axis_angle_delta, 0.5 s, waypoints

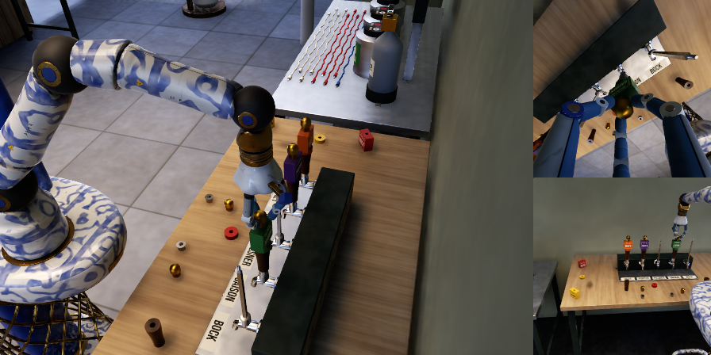R 578 117 307, 0 1 -100, -92 -39 -1, 28, tips 0 -21 147, 20 11 147, -21 10 148. Base. Camera 816 -451 941, -28 70 -66, 94 33 -4

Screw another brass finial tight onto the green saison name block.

position: -0.2 0.0 0.0; rotation: -0.03 0.02 1.00 0.7; gripper: 3.4; thumb: 0.0 -0.4 0.0; index: 0.1 0.2 0.0; middle: -0.2 0.2 0.0
base: 0.0 0.0 0.0
